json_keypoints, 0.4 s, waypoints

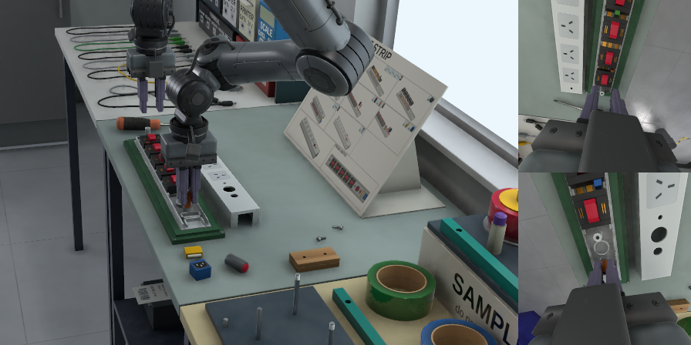R 99 3 53, 0 0 -100, 100 -1 0, 10. L 100 300 120, 0 0 -100, -100 1 0, 25. Base. Camera -280 -1317 786, 33 83 -44, 94 -34 5
{"right": {"points": [99.3, 2.4, 173.3, 83.7, 2.6, 53.3, 114.1, 2.4, 53.2]}, "left": {"points": [100.5, 299.9, 239.7, 77.9, 300.1, 119.8, 122.4, 299.6, 119.7]}, "base": [0.0, 0.0, 0.000]}

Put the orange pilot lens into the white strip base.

{"right": {"points": [99.2, 2.6, 167.1, 77.1, 2.9, 47.1, 120.5, 2.6, 47.0]}, "left": {"points": [100.7, 300.0, 239.8, 78.0, 300.1, 119.9, 122.5, 299.6, 119.7]}}
